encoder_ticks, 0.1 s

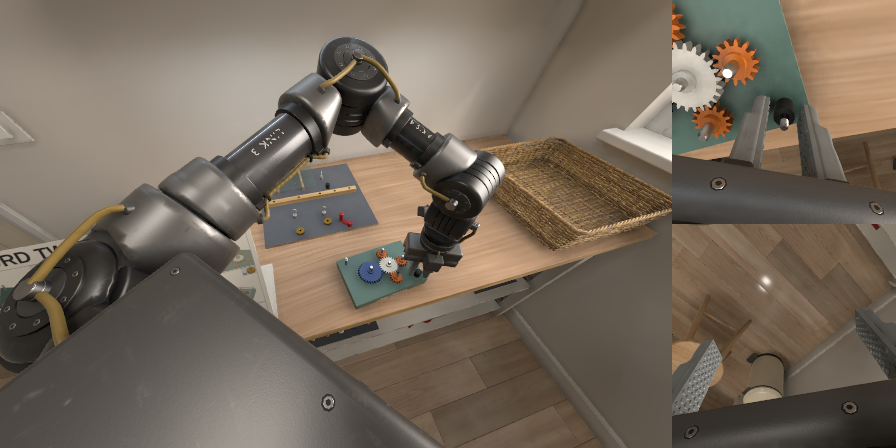R joints 140 49 -123 129 -77 29 -123, 402 -339 1071, -1 0 -100, 96 29 0, 110. L joints 105 1 -115 101 -64 10 33, 466 23 886, 0 0 -100, 39 -92 -1, 25. Torso joints 698. Base. Head 33 49. Camera 115 43 1391, 55 36 -75, 55 -83 0
3646,2609,653,3513,1173,2382,647,110,3241,2057,744,3198,1324,2165,2419,25,698,0,0,2048,2428,2604

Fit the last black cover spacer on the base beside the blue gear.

3646,2609,653,3514,1173,2382,648,110,3272,2069,766,3212,1310,2191,2426,26,698,0,0,2048,2428,2604
